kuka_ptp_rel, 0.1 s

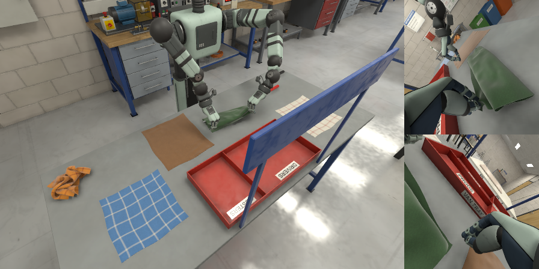R joints 123 30 20 117 21 30 -19, 499 -230 53, 0 0 -100, 100 -2 0, 0, tips 11 39 101, 20 41 105, 2 41 105, -11 42 103. L joints 106 12 36 80 0 -29 -90, 521 14 54, 0 -1 -100, -2 100 -1, 0, tips 13 -35 105, 16 -46 106, 2 -39 106, -10 -39 103. Torso joints 783. Base. Camera 1077 -709 770, -57 40 -72, 59 81 -1

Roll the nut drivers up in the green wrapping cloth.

R: PTP_REL {A1 0.16, A2 0.35, A3 -0.31, A4 -0.22, A5 -1.49, A6 -0.71, A7 -2.50}
L: PTP_REL {A1 -0.10, A2 0.16, A3 0.05, A4 0.12, A5 -0.11, A6 0.35, A7 0.02}
L: GRIP(0.6)
